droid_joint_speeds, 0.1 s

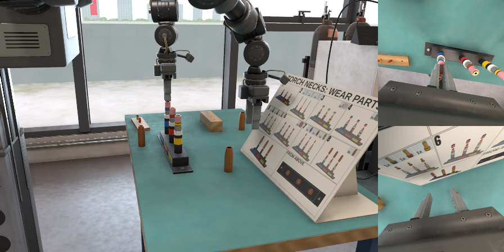R joints 95 4 -128 59 -59 23 -25, 641 -142 132, 0 0 -100, -9 -100 0, 45. L joints 112 3 -131 118 -46 3 -164, 420 83 171, 0 0 -100, -4 -100 0, 9. Torso joints 832. Base. Camera 240 -972 414, 23 92 -31, 97 -24 1

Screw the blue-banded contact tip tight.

[0.00, 0.00, 0.00, 0.00, 0.00, 0.00, 0.00, 0.59, 0.00, 0.00, 0.00, 0.00, 0.00, 0.00, 0.00, 0.78, 0.000, 0.000, 0.000, 0.00]
